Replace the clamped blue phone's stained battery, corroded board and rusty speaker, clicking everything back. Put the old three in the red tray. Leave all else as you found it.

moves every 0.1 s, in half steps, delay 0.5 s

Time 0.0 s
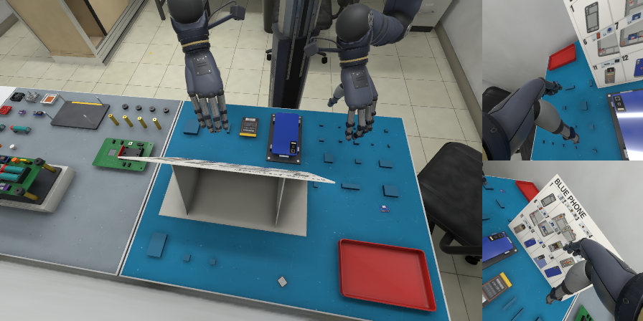C560 R482607353500600500526500403096t515488623i521606624m504606625r487607622l472604602e457585449 L563623355500600500474500597096t515512623i521394624m504394625r487393622l472396602e611607429

hold
B500500496
B500500485
B500500471
R499500501 B500500457
R497500503 B499500446
L497500500 B499500436
B500500431
L499498501 B500500428
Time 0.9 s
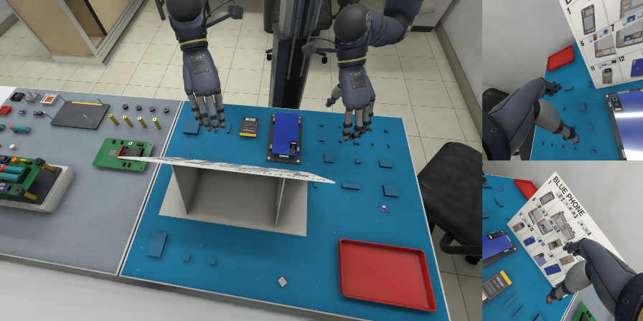C560 R479607355500600500523500403096t515488623i521606624m504606625r487607622l472604602e457585450 L560623354500600500477500597096t515512623i521394624m504394625r487393622l472396602e611607428

R500500500 B499500428
B499500431
B500500437
B500500446
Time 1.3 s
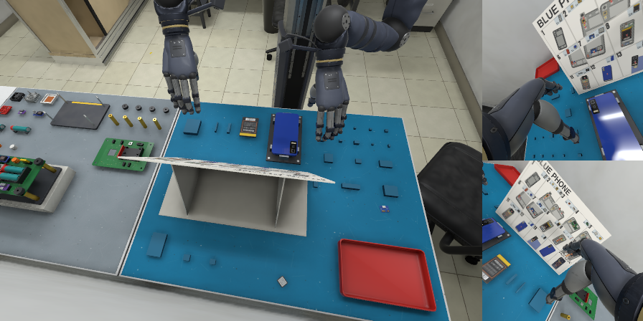C560 R464607370500600500506500400096t515488623i521606624m504606625r487607622l472604602e459585466 L543623355500600500494500600096t515512623i521394624m504394625r487393622l472396602e607607420

B499500458
R502500496 B499500471
L503500500 B500500485
L504500499
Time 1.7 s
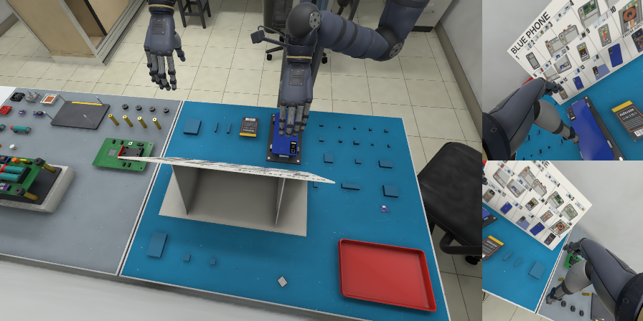C560 R450607391500600500485500401096t515488623i521606624m504606625r487607622l472604602e465585487 L524623360500600500515500599096t515512623i521394624m504394625r487393622l472396602e599607409

hold
hold
hold
hold
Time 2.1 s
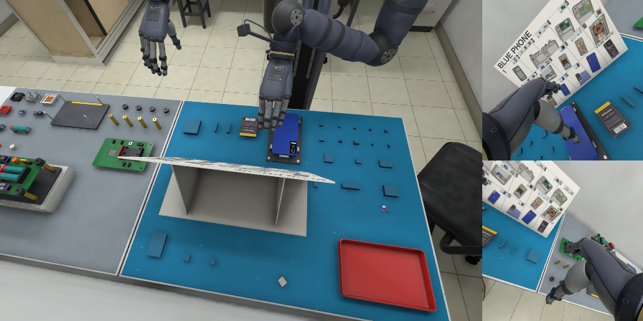C560 R444607404500600500473500404096t515488623i521606624m504606625r487607622l472604602e471585498 L514623365500600500527500596096t515512623i521394624m504394625r487393622l472396602e594607404

hold
Rr500498500
Ri501500500m501500500r500475500l501490505
Ri502500500m502500500r501445484l504460505
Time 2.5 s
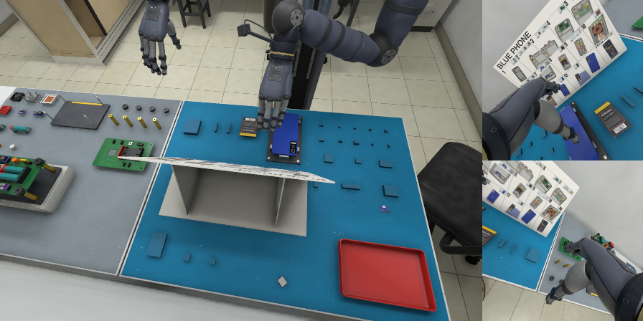C560 R444607404500600500473500404096t515488623i521606624m504606625r487607622l472604602e472585499 L514623364500600500527500596096t515512623i521394624m504394625r487393622l472396602e594607403

Rr502440459l507438484
Ri502500500r503461446l506447457
Rr502486464l503474456
Rl500497472
Rr500500498l500500493
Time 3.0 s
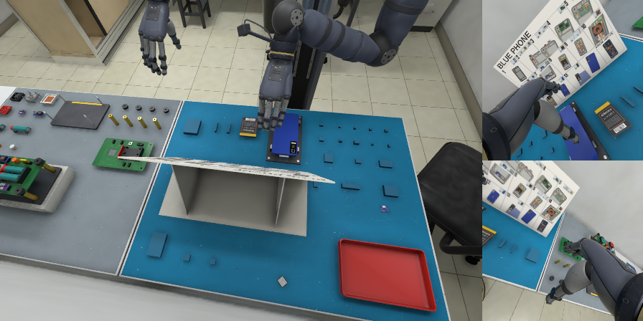C560 R444607404500600500473500404096t515488623i521606624m504606625r487600622l472603603e471585499 L514623364500600500527500596096t515512623i521394624m504394625r487393622l472396602e594607403

Rr500501496l500501496
Li499500500m500508500r500503501
Rr500500498l501500498 Li497500500m500530494r500525500l501510505
Rr500500499l501500499 Li495500500m501553474r501555484l504540505
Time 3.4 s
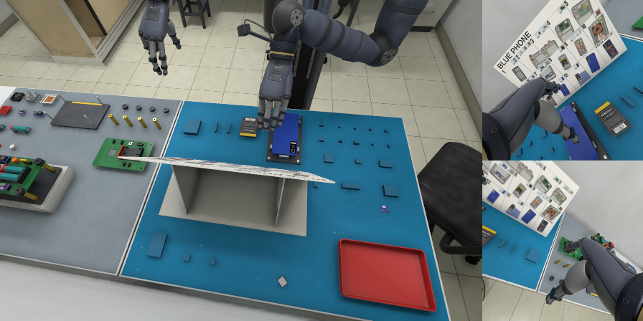C560 R444607404500600500473500404096t515488623i524605624m506606625r490540571l479538570e471585499 L514623364500600500527500596096t515512623i521394624m504394625r487393622l472396602e594607403

Li495500500m502552453r502560458l507562484
Lm502531457r502539446l506553457
Lm501510474l503526456
Ll500503472
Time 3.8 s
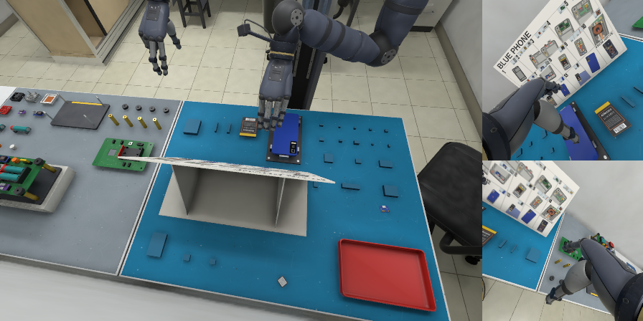C560 R444607404500600500473500404096t515488623i524605624m506606625r490541567l478539561e471585499 L514623364500600500527500596096t515512623i521394624m504395625r487394622l472396602e594607403

Lr501500496l500500492
Ll501500498
Lr500500499l501500498
hold
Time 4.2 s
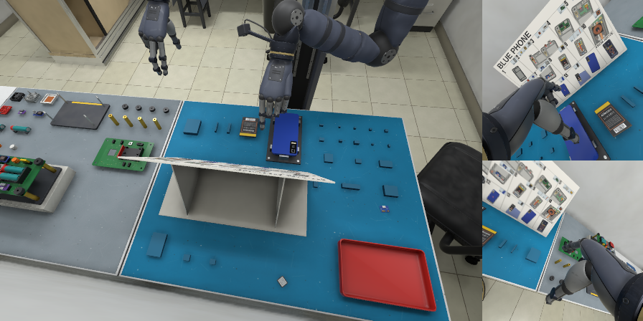C560 R444607404500600500473500404096t515488623i524605624m506606625r490540566l479539560e471585499 L514623364500600500527500596072t515512623i516395624m506455583r489459584l478458589e594607403

R506502497500496500500t500505501i500496501m500495500 L507502499500504500500t500495502i500511502l500499498
R526510489500486500500t500509502i500493502r500500499l500500499 L527506499500516500500t500488501i500517498
R546520481500476500500t500503501i500497501m500499500r500499500l499500500 L547510500501526501500t500489501i500516497
R558524477500468500500m500499500l500500501 L559512498503532503500t500489499i500512488
R564524474500464500500t500498500l500500501 L564514497501536501500t500491495i501511485
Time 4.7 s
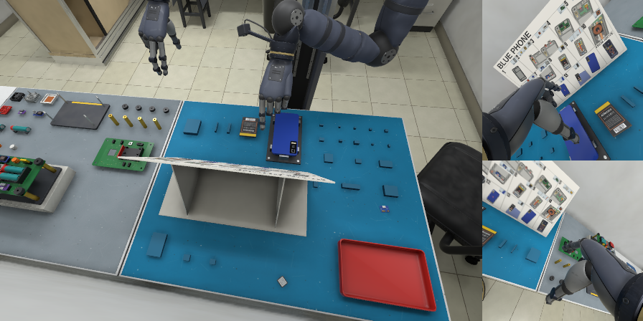C560 R444607404500600500473500404096t515488623i524605624m506606625r490541566l479539560e471585499 L514623364500600500527500596072t515512623i515395624m506456575r490460567l479462562e594607403

R564526474500464500500 L562516498501536501500t500488488i500504492
R563528476500466500500r500501500 L559516498501536501500t500488484i500503494
R563528476499464499500 L559514498501536501500t501488494i500505498m500500499
R564526474499464499500 L562514498504536502500t499504503i500501498
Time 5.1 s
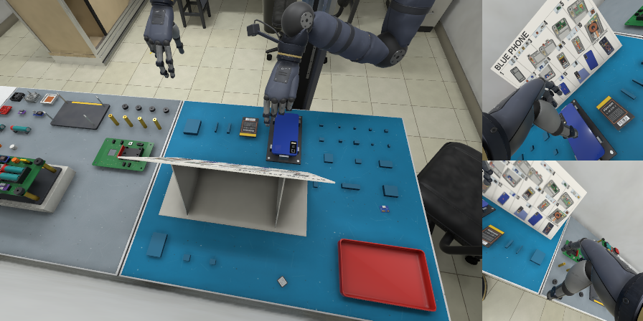C560 R449610402500600500483500401092t515494625i524600626m506602625r490540566l479539559e471585499 L519624364500600501537500593053t515502625i515411623m506456575r490460566l479461560e602607402

R563526473500464500500e482516464 L564514497504536502500t500500498i500500498e598452472
R563526473500464500500 L562514496501534501500t500501494e594444471
R563526473499466499500 L561514497501534501500t500497493i500500499
R563526476499466499500 L561516500503536503500t500499496
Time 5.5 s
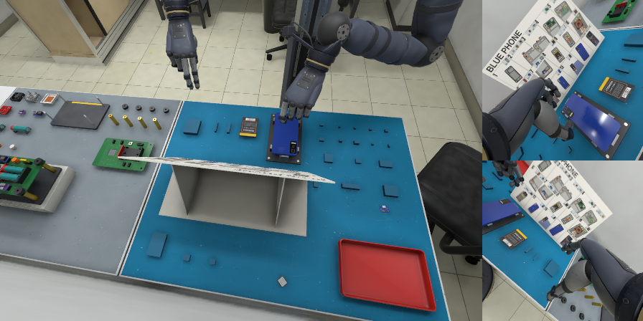C560 R463615396499600500510500400095t515492624i524602626m506602625r490540566l479539560e467585496 L533628364499600502561499579035t516488614i515420611m506456575r490460566l479461560e623605399

R563528476501464499500 L561516500503536503500
R564528474501464499500 L562516498503536500500
R563526473499464499500e501524446 L561516497503536500500
R563526473499464499500 L561516497501536501500
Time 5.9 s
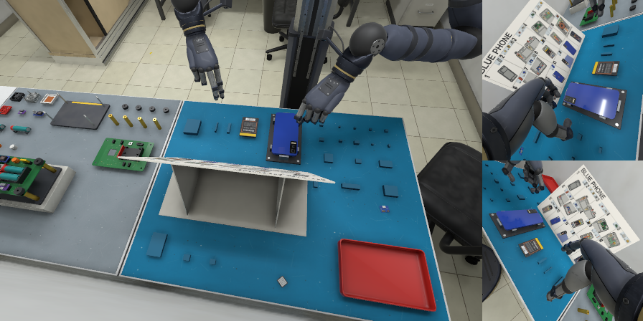C560 R475621391499600500534500406095t515492624i524602626m506602625r490540566l479539560e462589489 L545630363499600503578499563032t516486613i516422608m506456574r490460566l479461560e644594393

R564526474499464499500 L562516498503536503500
R563526476500466500500 L559516498504532502500
R563526476500466500500 L547518497501526501500
R561526474499464499500 L531518498501520501500
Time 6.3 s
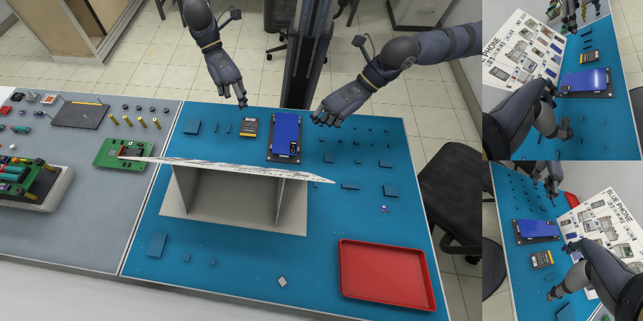C560 R491628384499600501560501420095t515492624i524602626m506602625r490540566l479539560e459593477 L560634363499600505593499536030t516484607i516422607m506456574r490460566l479461560e660580388

R563526473500464497500e525520437 L514510500
R563526473501464499500
R564526474500464500500 L501500501
R558524477500468500500
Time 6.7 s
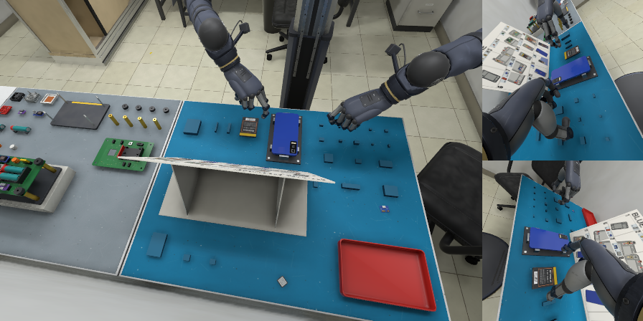C560 R503633379499600500578500437095t515492624i524602626m506602625r490540566l479539560e460598464 L572637362499600506599500513030t516484607i516422607m506456574r490460566l479461560e669566384

R548520481499472499500
R536514485499480499500 L499500501
R519508493500490500500
R504502499
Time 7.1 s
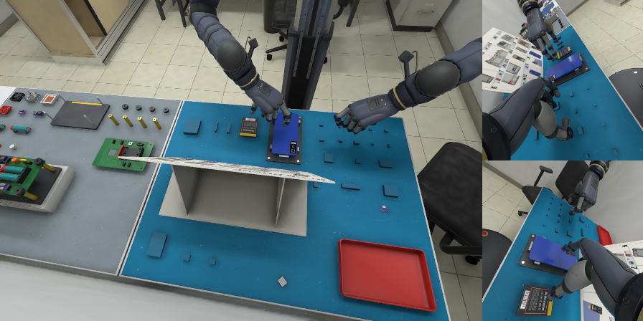C560 R518640372500600500593500464095t515492624i524602626m506602625r490540566l479539560e465603449 L577640362499600507600500502030t516484607i516422607m506456574r490460566l479461560e670563383

hold
hold
hold
hold
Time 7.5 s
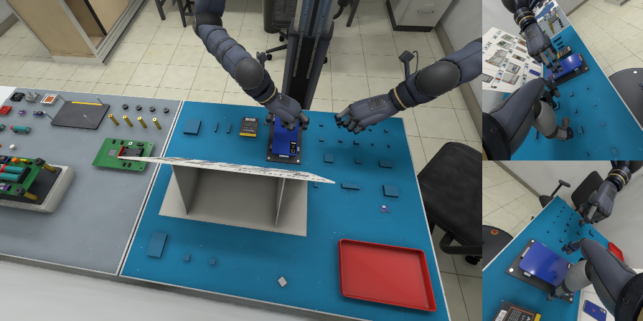C560 R529644367500600500599500484095t515492624i524602626m506602625r490540566l479539560e470604438 L578640362500600507600500502030t516484607i516422607m506456574r490460566l479461560e670563383

hold
R504522499
R506544497499498499500
R506542497
R504528499
R503516500
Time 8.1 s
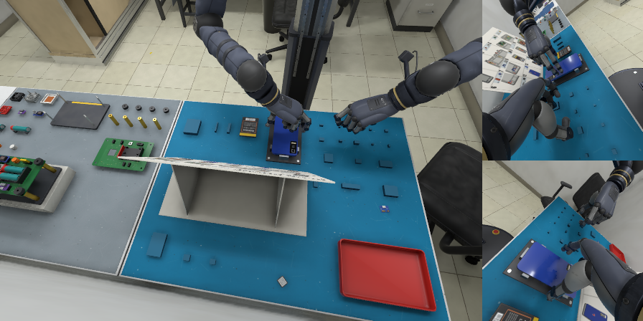C560 R530645367500600500599500485095t515492624i524602626m506602625r490540566l479539560e470604437 L577640362500600507600500502030t516484607i516422607m506456574r490460566l479461560e670563383

hold
hold
hold
Rt500508500i500492500m500492500
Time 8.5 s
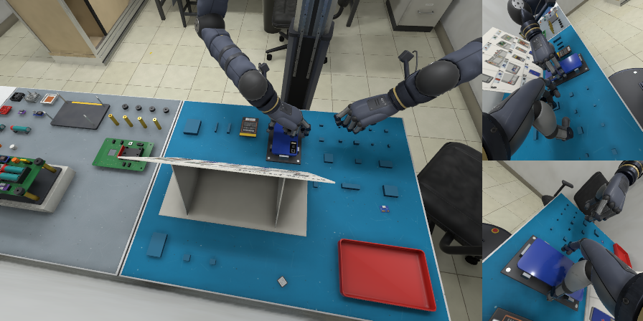C560 R531651367500600500599500486095t515492624i524602626m506602625r490540566l479539560e471604437 L577640362500600507600500502030t516484607i516422607m506456574r490460566l479461560e670563383

Rt500511500i500489500m500488500
Rt500511500i500490500m501488500
Rt500502500i500501500m500498500l500500499
Rt500518501i499495501m500493500r500500498l500500498
Rt502539497i499484501m500484498r500500497l501500497
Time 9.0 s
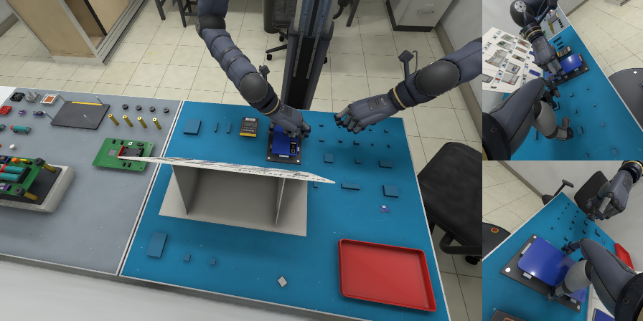C560 R531653367500600499599500486094t515492624i524601626m506602625r490540566l479539560e472605437 L577640362500600507600500502030t516484607i516422607m506456574r490460566l479461560e670563383

Rt503552491i498476500m500476496
Rr500500497l501501497
R501498499t504551489i498474498m499474495r500500497
R501496499t504551488l500500498
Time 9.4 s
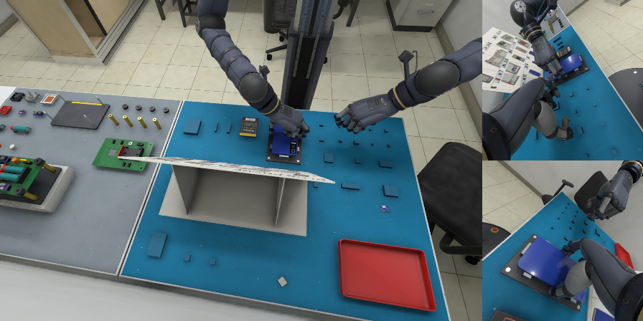C560 R531653367500600499599500486078t515500625i524593626m506592625r490540566l478539560e472605437 L577640362500600507600500502030t516484607i516422607m506456574r490460566l479461560e670563383

R501494499i499475498r500500497l500500498
R501490499l500500498
R501480499
R501466499r499501497l500501498
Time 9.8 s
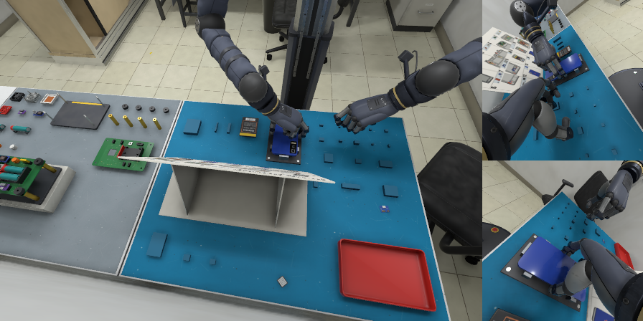C560 R531653367500600500599500486072t515504625i523591627m506591625r490540562l479540556e472605437 L577640362500600507600500502030t516484607i516422607m506456574r490460566l479461560e670563383

R500468503e501500499
R499474501
R500484500
R500492500t503550489r500501499l500501499
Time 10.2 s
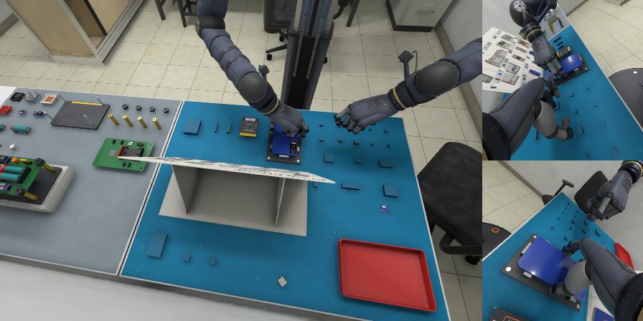C560 R531652366500600500599500486072t516504625i524591626m506591625r491540559l479540554e472605437 L577640362500600507600500502030t516484607i516422607m506456574r490460566l479461560e670563383

hold
hold
hold
R476498504
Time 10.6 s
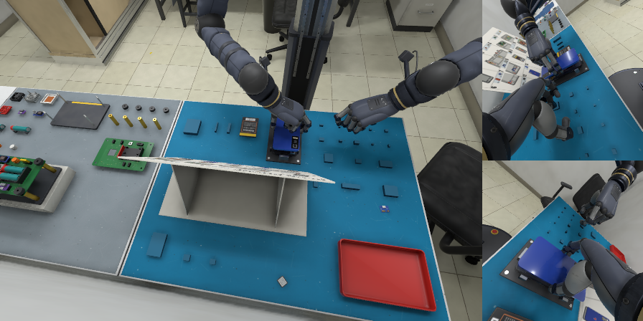C560 R531646366500600499599500486072t516504625i524591626m506591625r490541557l478541552e471604437 L577640362500600507600500502030t516484607i516422607m506456574r490460566l479461560e670563383

R447494509
R420496515
R405498519
R396500519e443476536
R396500519501498501500e448474536 L497500500500498500500
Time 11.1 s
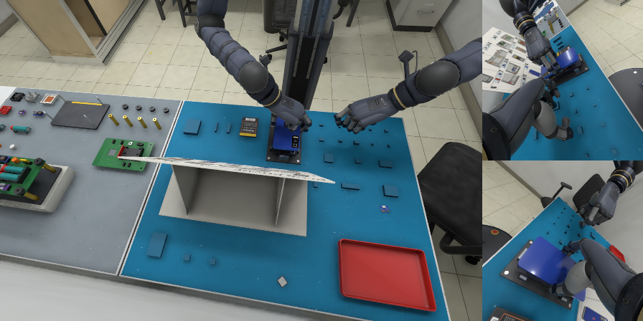C560 R531645367500600499599500486072t516504625i524591626m506591625r490542556l478542551e471604436 L577640362500600507600500502030t516484607i516422607m506456574r490460566l479461560e670563383

R396500519 L482504495499486499500
R396502519 L463506494499472499500
R396508519 L452504493500464500500
R402518519 L452504493500462500500
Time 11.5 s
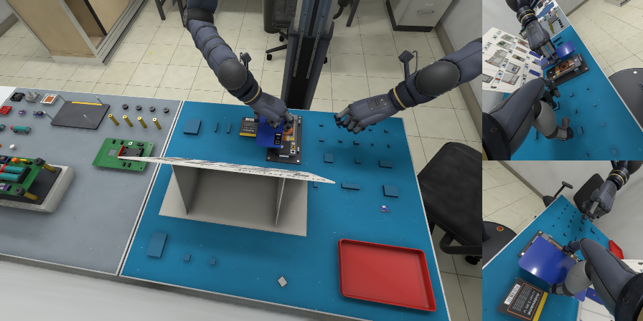C560 R515644370500600499599500486072t516504625i524591626m506591625r490542556l478542551e461601442 L577640362499600507600500502030t516484607i516422607m506456574r490460566l479461560e670563383

R435544513500500503500 L453506492500462500500
R470566506 L453506492500462500500
R493558501 L453506492500462500500
R500538500 L453506492500464500500
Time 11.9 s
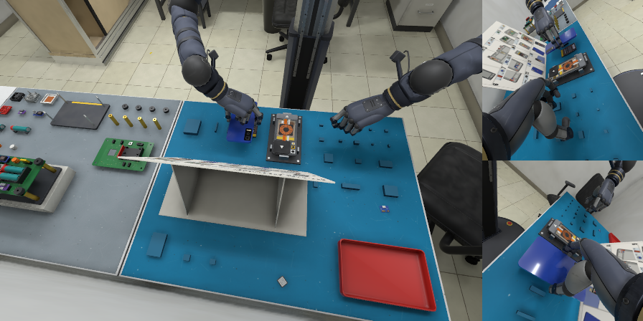C560 R493644374500600500599500487072t516504625i524591626m506591625r490542556l478542551e449594450 L573641361499600507599500513030t516484607i516422607m506456574r490460566l479461560e668567384

R500518500 L452506493499464499500
L451504492499462499500
L451506492499462499500
L451506492499462499500
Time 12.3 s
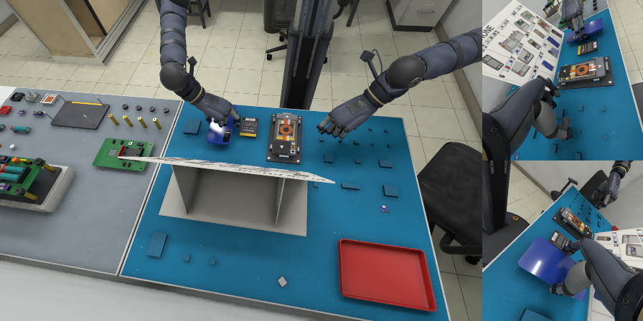C560 R478653378499600500599501487072t516504625i524591626m506591625r490542556l478542551e445591453 L563642360497600507592500540030t516484607i516422607m506456574r490460566l479461560e661579389

L451506492500462500500
Rt502550488r500501499 L451506492500464500500
L453506492499464499500
L452506493499464499500
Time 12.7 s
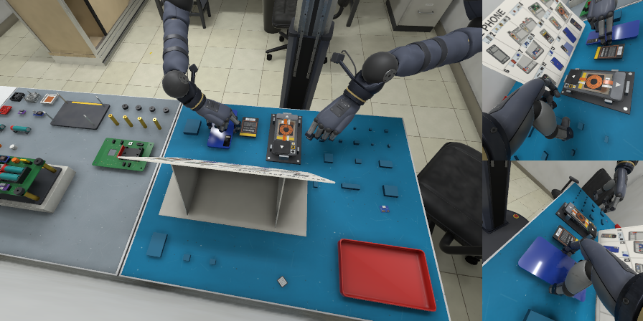C560 R478658377499600499599501487072t516504625i524591626m506591625r490542556l478542551e447592453 L554643358496600506579499561030t516484607i516422607m506456574r490460566l479461560e649592396

L451506492499464499500e420522518
L451506492500462500500e429514499
L455504491500464500500e432510496
L461504494499470499500
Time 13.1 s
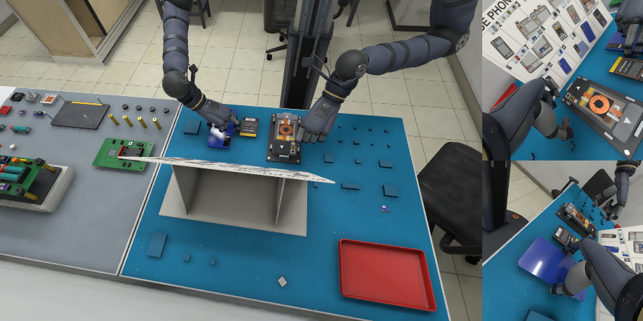C560 R478658377500600499599500487072t516504625i524591626m506591625r490542556l478542551e447592453 L542645356494600505555499583030t516484607i516422607m506456574r490460566l479461560e633603404

L476502495499482499500
hold
R501506501
hold
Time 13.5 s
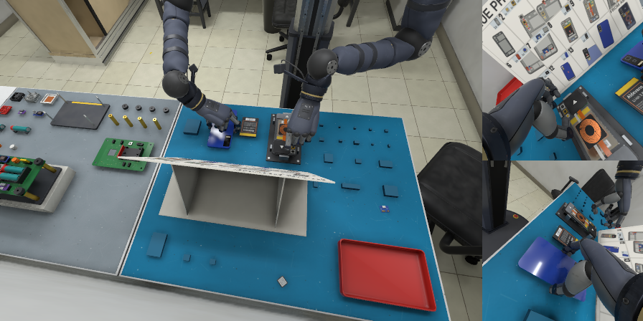C560 R478658377500600499599500487072t515504625i524591626m506591625r490543556l478542551e447592453 L532646355494600503533499594030t516484607i516422607m506456574r490460566l479461560e616607408

R500500500500500500500
hold
hold
Rt503549489
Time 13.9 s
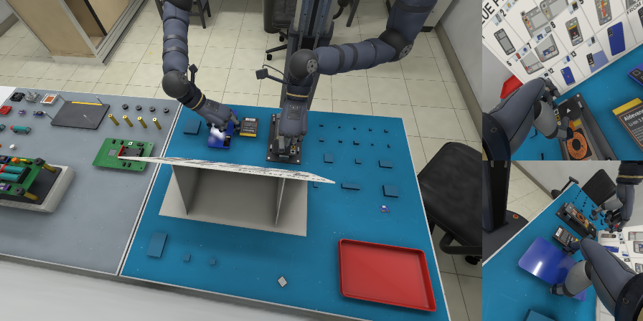C560 R478658377500600499599500487072t515504625i524591626m506591625r490543556l478542551e447592453 L526646354494600502515499599030t516484607i516422607m506456574r490460566l479461560e606608409

Rt502543493i499479499m500478497
Rt501518499i499491500m500491499
Rt500499500i500501500m500501500
Rt500498500i500502500m500502500
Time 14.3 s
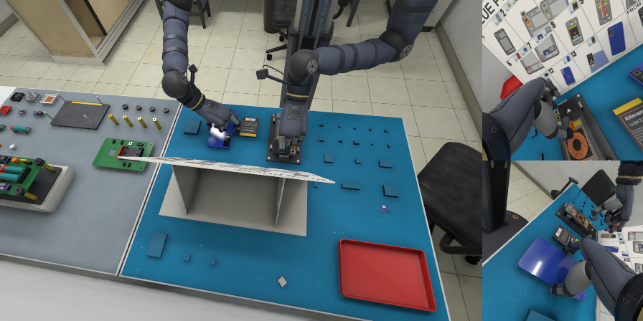C560 R478658377500600499599500487072t515504625i524591626m506591625r490543556l478542551e447592453 L526646354494600502515499599030t516484607i516422607m506456574r490460566l479461560e607608409

Rt500498500i500503500m500503500
Rt500498500i500504500m500504500
Rt500491499i500510499m500510500r500499504l500499503
Rt500492500i500507500m500510500r500499503
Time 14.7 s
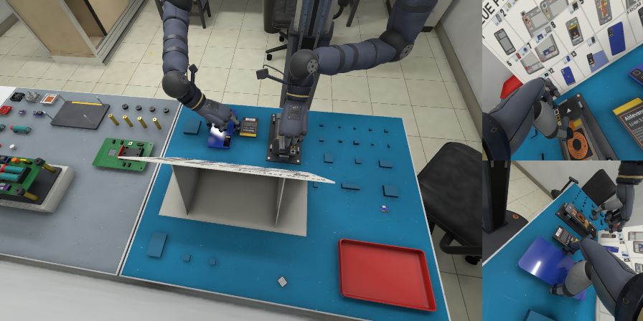C560 R478658377500600499599500487072t515503625i524591626m506591625r490543556l478542551e447592453 L526646354494600502515499599030t516484607i516422607m506456574r490460566l479461560e607608409

Rm500509500r500498507l501498506
Rm500506499r500499504l500499503
Ri500499500m500503500l500500503
R500502500m500501500r500500502l500500502
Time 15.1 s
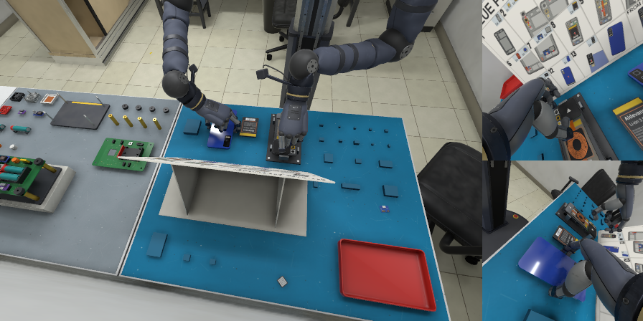C560 R478658377500600499599500487079t515500624i524593626m506593625r490543556l478542551e447592453 L526646354494600502515499599030t516484607i516422607m506456574r490460566l479461560e607608409

R501504501500500503500m500498500r500500502
Rm500497500r500500502
R499500501r500500502l501500501
R499488501m500497501
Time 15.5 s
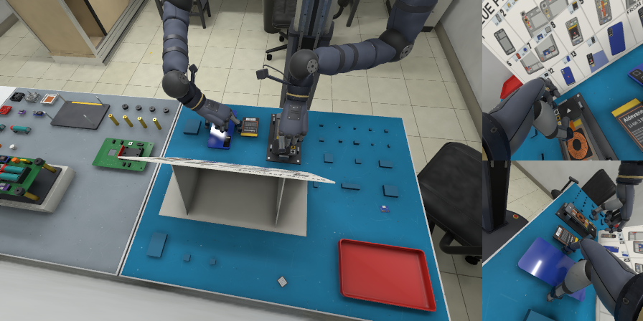C560 R478658377500600499599500487096t515491624i524602626m506603625r490541561l478540555e447592453 L526646354494600502515499599030t516484607i516422607m506456574r490460566l479461560e607608409

R499476501m500496501
R500480500m500498500r500500501l500499501
hold
Rm500501500
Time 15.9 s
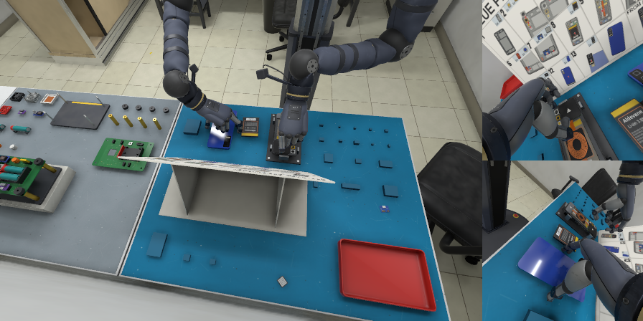C560 R478658377499600499599501487096t515492624i524601626m506605625r490541564l478540558e447592453 L526646354494600502515499599030t516484607i516422607m506456574r490460566l479461560e607608409

R500500500
R500498500 L500502500
R496480501500508500500 L499520501
R487458504501518499500 L499542501
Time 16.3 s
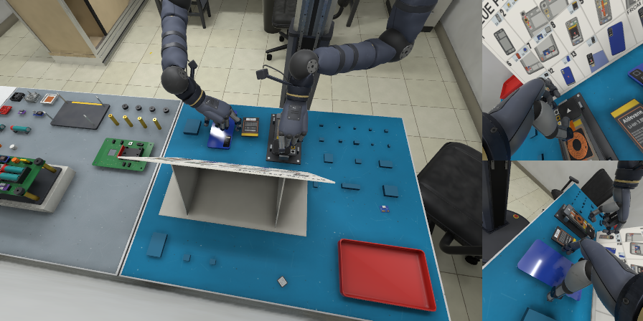C560 R478655377499600499599501487094t515492624i524601626m506601626r490541565l479540559e445591454 L526646354494600502515499599030t516484607i516422607m506456574r490460566l479461560e607608409

R462458512500528497500 L501546501
R430472520499534499500 L501536501
R412486524500536500500 L500520500
R410494525501536499500
R425500520500532497500
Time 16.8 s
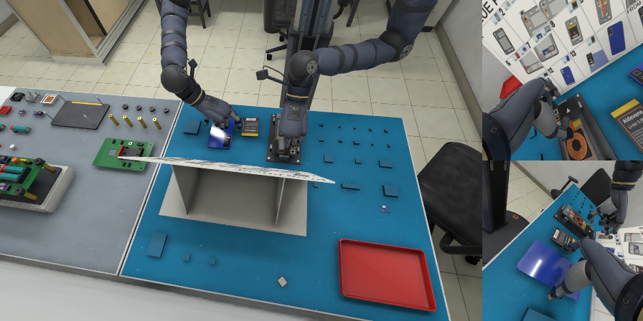C560 R478654377499600499599501486095t515492624i524601626m506602625r490540566l479539560e445591454 L526647354494600502515499599030t516484607i516422607m506456574r490460566l479461560e607608410

R443500513500524500500 Lt501501500
R467500506500512500500e501496516
hold
hold
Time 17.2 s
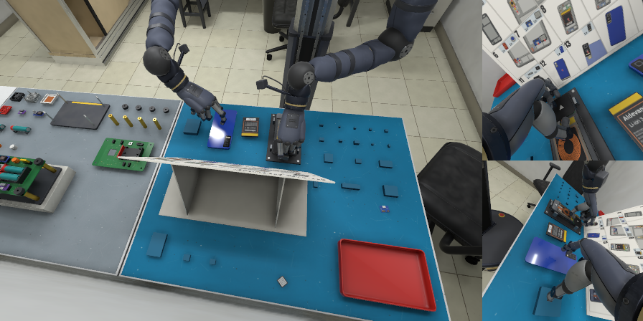C560 R464646382499600500592500462095t515492624i524601626m506602625r490540566l479539560e440584465 L526655354494600502515499599029t516484607i516422607m506456574r490460566l479461560e607608410

hold
hold
Lt501499500i500502500
Lt501495500i500505500
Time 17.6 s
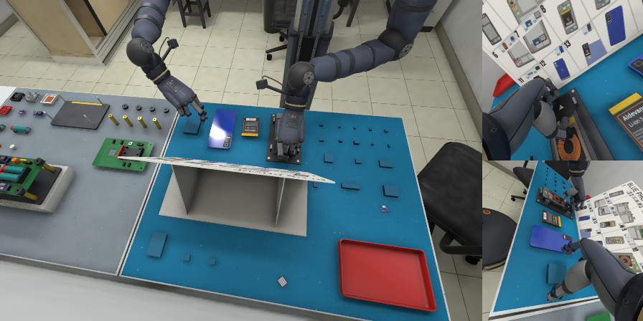C560 R452645385501600499584499446095t515492624i524601626m506602625r490540566l479539560e439580471 L526655354494600502515499599029t515484607i516422607m506456574r490460566l479461560e607609410

Li501505500
Lt501494500i500499500
Lt500499500i500501500
Lt501495499i501506499m500500499r500500499l500500499
Lt501491498i502512497m500500497r500500497l501500497
Lt501488497i502514495
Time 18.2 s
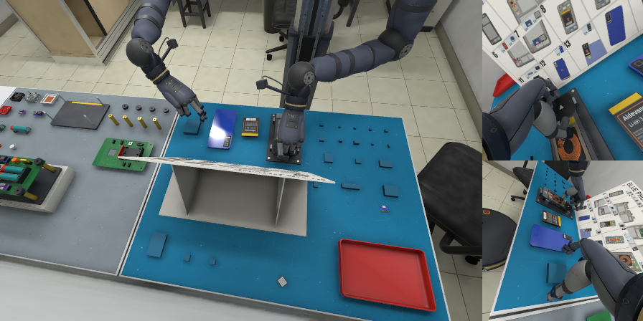C560 R452646385501600500584499446095t515492624i524601626m506602625r490540566l479539560e439581471 L526655354494600502515499599028t516483607i516423608m506456574r490460566l479461560e607609410

Lt501487497m500500497r500500497
L501500501m500500497r500500497l501500497
L501496501m500500497
L500492500m500500497r500500497
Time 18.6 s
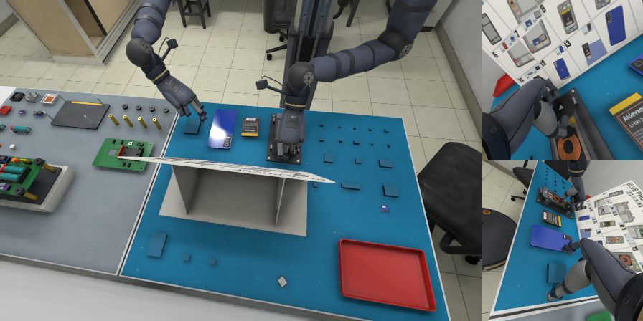C560 R452646385501600500584499446095t515492624i524601626m506602625r490540566l479539560e439581471 L525655354494600502515499599026t516481606i516423608m506456574r490460566l479461560e607609410

L500488500i502514495m500500497r500499497l500500498
L501480501499500501500
L501478501m500500497r500499497l500499498
L500480500
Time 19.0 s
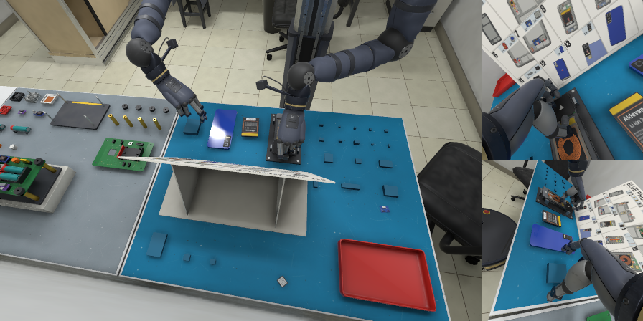C560 R452646385501600500584499446095t515492624i524601626m506602625r490540566l479539560e439581471 L526655354494600502515499599026t516481607i516424608m506456570r490460563l479461557e607609410

L499484499
L499490499m500499498r500499499l500499499
L500496500
hold
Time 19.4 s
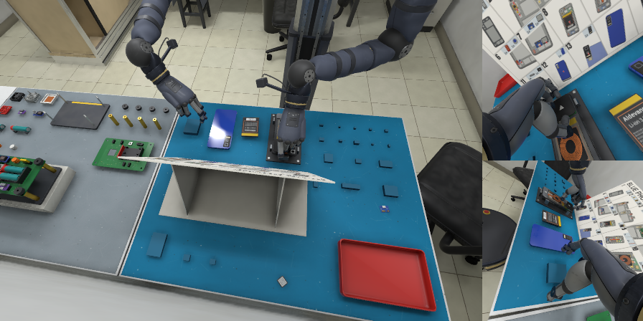C560 R452646385501600500584499446095t515492624i524601626m506602625r490540566l479539560e439581471 L526653354494600502516499599026t517481607i516424608m506456566r490459559l479461553e607609410

Lr499499499l500499499
hold
hold
L513484493
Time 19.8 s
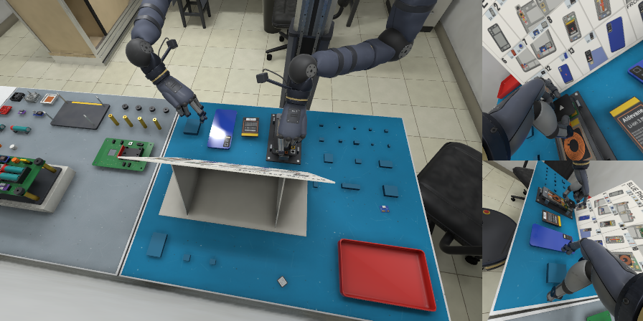C560 R452646385501600500584499446095t515492624i524601626m506602625r490540566l479539560e439581471 L525650354493600502516499599026t517481607i516424608m506456564r490459557l479460552e607609410

L530470485e529496481
L554476473500502503500e557490467
R500500500 L574488459501502504500e576486472
L584496449501502504500e575484478
L580498442501504504500e571482476
